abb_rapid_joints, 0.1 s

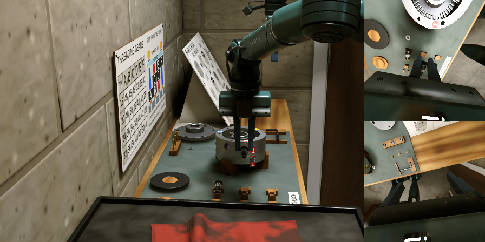R joints 128 73 -113 114 106 -98 41, 378 -341 245, -1 0 -100, -1 -100 0, 110. L joints 112 31 -121 103 104 -68 -24, 448 133 119, 0 0 -100, -100 -4 0, 17. Torso joints 428. Base. Camera 406 1196 505, 16 -94 -30, -99 -16 -3
T_ROB_R: MoveAbsJ [128.2,72.6,-112.9,114.2,105.9,-98.2,40.9], vmax, fine, tool0;
T_ROB_R: g_MoveTo 110.0;
T_ROB_L: MoveAbsJ [111.6,31.5,-120.6,103.4,104.4,-68.1,-23.7], vmax, fine, tool0;
T_ROB_L: g_MoveTo 16.5;
Set_torso [427.6];
Set_base [0.0,0.0,0.0];

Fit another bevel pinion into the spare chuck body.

T_ROB_L: MoveAbsJ [111.7,24.8,-118.7,97.7,108.0,-69.4,-18.8], vmax, fine, tool0;
T_ROB_L: g_MoveTo 11.0;
Set_base [-0.1,0.1,0.0];
